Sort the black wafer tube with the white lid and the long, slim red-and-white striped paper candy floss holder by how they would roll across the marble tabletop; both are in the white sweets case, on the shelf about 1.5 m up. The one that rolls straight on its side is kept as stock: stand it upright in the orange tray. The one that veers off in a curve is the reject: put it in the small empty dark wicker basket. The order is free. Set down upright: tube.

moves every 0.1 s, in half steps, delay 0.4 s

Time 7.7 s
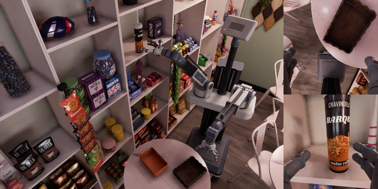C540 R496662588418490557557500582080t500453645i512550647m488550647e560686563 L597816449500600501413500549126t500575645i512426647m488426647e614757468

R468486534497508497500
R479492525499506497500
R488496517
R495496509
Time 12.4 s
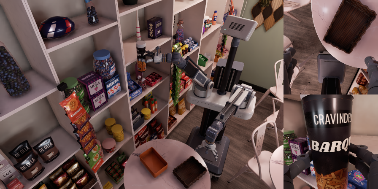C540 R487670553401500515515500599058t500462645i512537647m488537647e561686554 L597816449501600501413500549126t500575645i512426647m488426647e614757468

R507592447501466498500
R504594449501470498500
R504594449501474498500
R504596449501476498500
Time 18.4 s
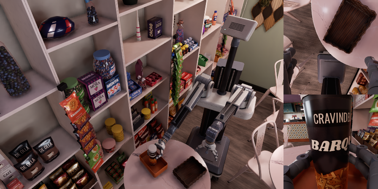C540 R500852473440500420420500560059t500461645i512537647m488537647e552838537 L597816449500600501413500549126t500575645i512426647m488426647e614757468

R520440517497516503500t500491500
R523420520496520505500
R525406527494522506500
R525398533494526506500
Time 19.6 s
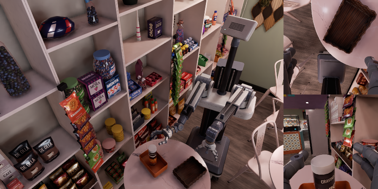C540 R508812487416490446446500584085t500449645i512550647m488550647e574809538 L597816449501600501413500549126t500575645i512426647m488426647e614757468

R500400557499530504500
R499400561499528504500
R497400560499528502500
R499400561497528501500
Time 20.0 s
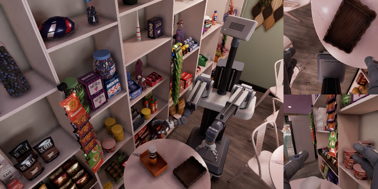C540 R509791498407487466465500594085t500449645i512550647m488550647e580793540 L597816449501600501413500549126t500575645i512426647m488426647e614757468

R499402561498528499500
R500402563500528500500
R500402565500528500500
R500402565500526500500
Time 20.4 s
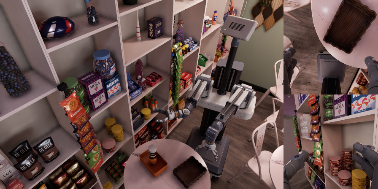C540 R509770511402486485485500599085t500449645i512550647m488550647e582777541 L597816449500600501413500549126t500575645i512426647m488426647e614757468

R500402565500526500500
R502404566500526500500
R504404566500526500500
R504404566500526500500
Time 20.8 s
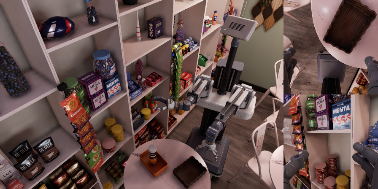C540 R508750524401487505505501600085t500449645i512550647m488550647e583761542 L597816449500600501413500549126t500575645i512426647m488426647e614757468

R502406566501526498500
R501406568501524498500
R502406570501524498500
R501408574500524500500
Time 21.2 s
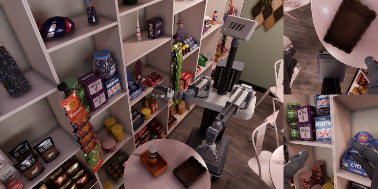C540 R509730539403488523523500597085t500449645i512550647m488550647e581745544 L597816449500600501413500549126t500575645i512426647m488426647e614757468

R497410573500524500500
R494412576501524498500
R494414578501524498500
R492418582501524498500
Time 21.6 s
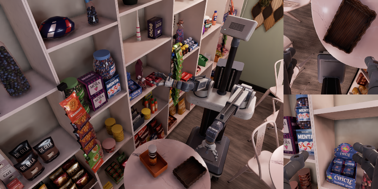C540 R509711553409490540540499592085t500449645i512550647m488550647e578729546 L597816449500600501413500549126t500575645i512426647m488426647e614757468

R488420582501524498500
R485424585498524499500
R482428589498524499500
R478432592498522499500
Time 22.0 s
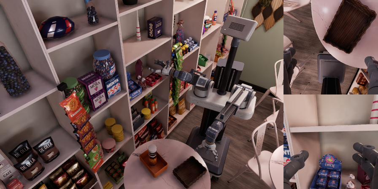C540 R508693569417492555555498583085t500449645i512550647m488550647e573713551 L597816449500600501413500549126t500575645i512426647m488426647e614757468

R475436595498522499500
R475442597498520499500
R472448598498520499500
R469456601498518499500
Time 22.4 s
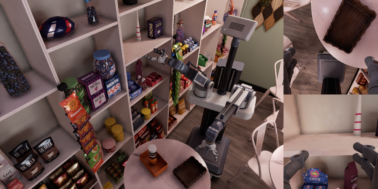C540 R505677587427494568569498573085t500449645i512550647m488550647e564698557 L597816449500600501413500549126t500575645i512426647m488426647e614757468

R468462603498516499500
R468470597498514499500
R472476586497512501500
R478482568497508501500
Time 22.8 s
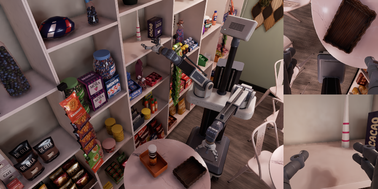C540 R500665608438496579579498562085t500449645i512550647m488550647e553686568 L597816449500600501413500549126t500575645i512426647m488426647e614757468

R483488551498506499500
R493492529
hold
R504498501
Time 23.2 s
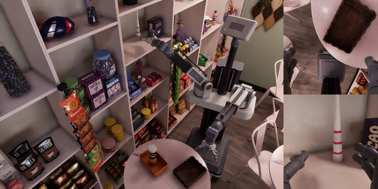C540 R493659628447497585585499553085t500449645i512550647m488550647e542679582 L597816449500600501413500549126t500575645i512426647m488426647e614757468

hold
hold
hold
hold
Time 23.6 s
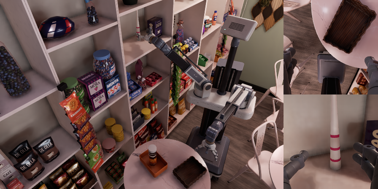C540 R490657635449498586586499551085t500449645i512550647m488550647e538677587 L597816449500600501413500549126t500575645i512426647m488426647e614757468

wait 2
R498492525497504501500t500511500i500492500m500492500
R491488547497508501500t500514500i500488500m500489500
R480486567498508499500t500513500m500488500
R471488568498504499500t500506500i500488500m500488500
R471490562498502499500t500503500i500495500m500495500
R478494549t500504500i500495500m500495500
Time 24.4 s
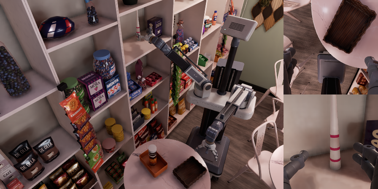C540 R490657637450498587587500550082t500450646i512549647m488549647e538676588 L597816449500600501413500549126t500575645i512426647m488426647e614757468

R486496536
R493498523t500509499i500493499m500493499
R498498512t500503499i500497499m500497499
Rt500499500i500499500m500500499
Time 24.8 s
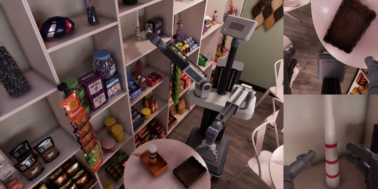C540 R485655650454500589589500546057t500462646i512536647m488536647e531673598 L597816449500600501413500549126t500575645i512426647m488426647e614757468

Ri500502500m500502500
hold
Rt500504500i500496500m500496500
hold
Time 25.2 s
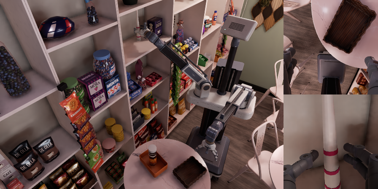C540 R482655656454500589589500546045t500469645i512531646m488531646e528673603 L597816449500600501413500549126t500575645i512426647m488426647e614757468

R502496501t500505500m500496500
Rt500505500i500495500m500496500
Rt500505500i500496500m500496500
R504498501t500505500i500496500
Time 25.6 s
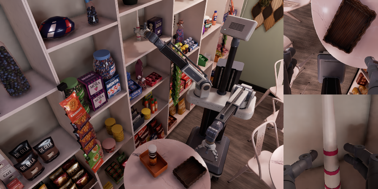C540 R482655656454500589589500546047t500467645i512531646m488531646e528673603 L597816449501600501413500549126t500575645i512426647m488426647e614757468

Rt500505500i500496500m500496500
Rt500505500i500496500m500496500
Rt500505500i500496500
Rt500505500i500496500m500496500
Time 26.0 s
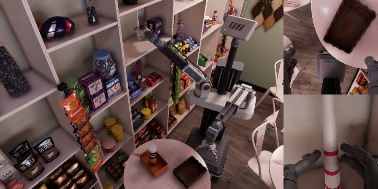C540 R482655656454500589589500546036t500473645i512526646m488527646e528673603 L597816449501600501413500549126t500575645i512426647m488426647e614757468

Rt500505500i500496500
Rt500501500i500501500m500501500
Rt500503499i500498500m500499500
Rt500506497i500495498m500496499
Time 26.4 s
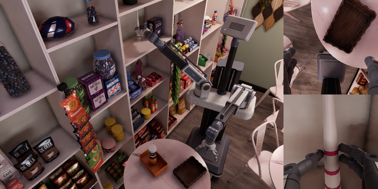C540 R482655656454500589589500546026t500479645i512522646m488523646e528673603 L597816449501600501413500549126t500575645i512426647m488426647e614757468

R504496501t500508497i500493498m500493499
R504492501i500493498m500494498
R504486501t500508497i500493498m500493498
R502478501
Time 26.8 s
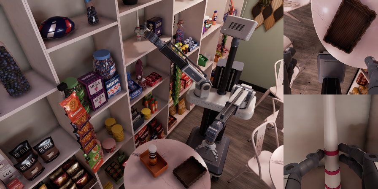C540 R482655656454500589589500546025t500480646i512522647m488523646e528673603 L597816449501600501413500549126t500575645i512426647m488426647e614757468

R502476501
R504482501
hold
hold
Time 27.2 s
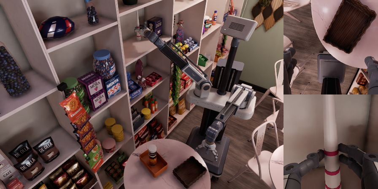C540 R482654656454500589589500546023t500481645i512520646m488522646e528672603 L597816449501600501413500549126t500575645i512426647m488426647e614757468

hold
R509498480500502500500 L504498499
R516496457502504501500 L507496498
R524494432 L509496497499500502500
R529492417504504501500 L509496497
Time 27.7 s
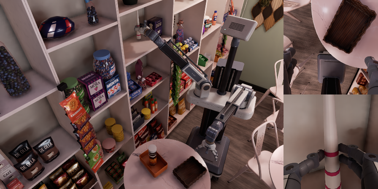C540 R482651656454500589589500546023t500481645i512520646m488522646e528669603 L597816449500600501413500549126t500575645i512426647m488426647e614757468

R535490404 L510496495501500503500
R538490397502504501500 L510496495
R541492393 L512496495501498503500
R543494394 L512496495
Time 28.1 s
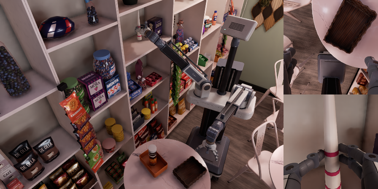C540 R484651647455499589589500545023t500481645i512520646m488522646e529669595 L598816449500600501413500549126t500575645i512426647m488426647e615756467

R544498397500498500500 L512496495499500502500
R548504398500496500500 L512496495499500502500
R549512400500494500500 L512496495
R551520401498492499500 L512496495501500503500
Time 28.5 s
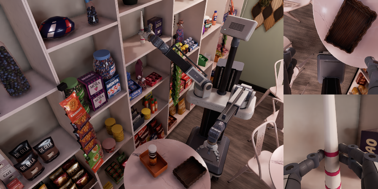C540 R492649626457497590590499543023t500481645i512520646m488522646e534669576 L599815448499600502413498549126t500575645i512426647m488426647e617756466

R553528404498488499500 L512496495
R553536408498486499500 L512494495499500502500
R552544412500486500500 L512494495499500502500
R551550416500484500500 L512496495
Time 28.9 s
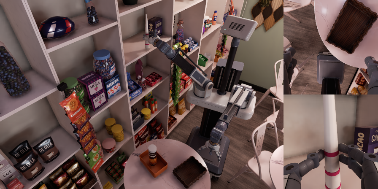C540 R501651604455497589589499545023t500481645i512520646m488522646e543670558 L602815447497600501413497549126t500575645i512426647m488426647e619756465

R549556419498482499500 L512496495501498503500
R547562421498482499500 L512496495
R544568424500482500500 L512496495499500502500
R543572428500482500500 L512496495499500502500
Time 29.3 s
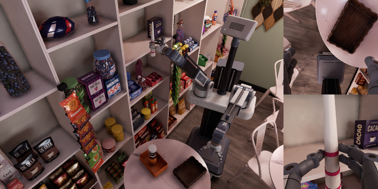C540 R511659583446498584584499554023t500481645i512520646m488522646e557677544 L604815445496600502413496549126t500575645i512426647m488426647e622755464

R539574431498482499500 L511494497
R537578432498482499500 L512494495501500503500
R534582433500484500500 L510496495501500504500
R534584435500484500500t500507498i500493498 L510496495
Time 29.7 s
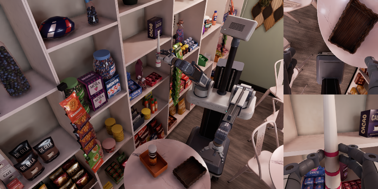C540 R520672565435498576576500565023t500481645i512520646m488522646e571690534 L606814444494600502413494548126t500575645i512426647m488426647e624755463

R533584437498482499500 L511496497
R533584439498482499500 L511494497499500502500
R531586438500482500500 L512494495
R531586438501482498500 L512496495499498502500
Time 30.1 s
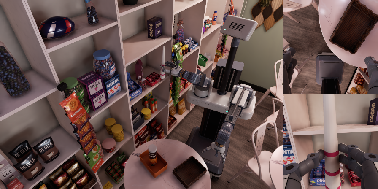C540 R527689550426498567567500574023t500481645i512520646m488522646e582705527 L608814443492600503413492548126t500575645i512426647m488426647e627755462

R531586438501482498500 L510496495
R530586440498482499500 L509496497501500503500
R530588440498482499500 L509496497501500503500
R533588439498482499500 L511496497
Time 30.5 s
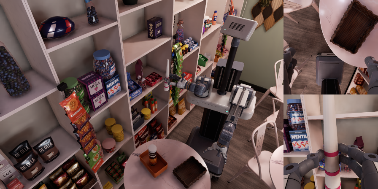C540 R534708536418498557557500582023t500481645i512520646m488521646e592721521 L610813442491600502413491548126t500575645i512426647m488426647e630755461

R533586439501482498500 L512494495499500502500
R532586441501482498500 L512494495
R532586441499482497500 L510496495499500502500
R532588441498480499500 L509496497
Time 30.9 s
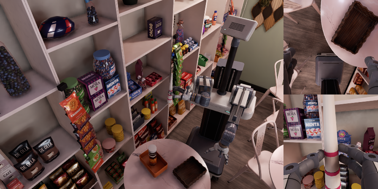C540 R539727522411498546546500589023t500481645i512520646m488521646e600737517 L612813440490599503412489547126t500575645i512426647m488426647e632755460

R531588443498480499500 L509496497501498503500
R531586443501482498500 L509496497
R532586441501482498500 L510496495
R532588441498482499500 L512496495
